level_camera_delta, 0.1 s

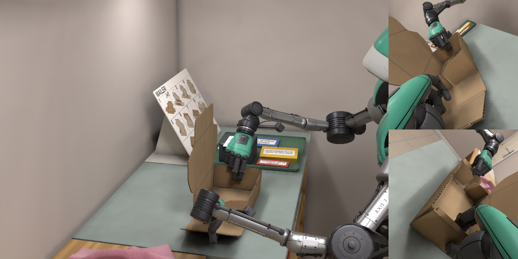R 133 692 1655, -20 98 -1, -25 -6 -97, 3, tips 15 40 122, 23 59 124, 6 59 123, -10 44 56, -22 42 51. L 49 712 1331, 0 94 33, -15 32 -93, 27, tips 16 -18 107, 16 -75 108, 6 -43 74, -10 -40 66, -22 -39 60. Base. Camera 736, 0 31 95, 100 1 0

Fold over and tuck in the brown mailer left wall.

R500510498500500498497t504529485i498487495m500488494r500499501l501500501 L503480519506500499501t500500499m500500500r500500500l500501500 B500500500
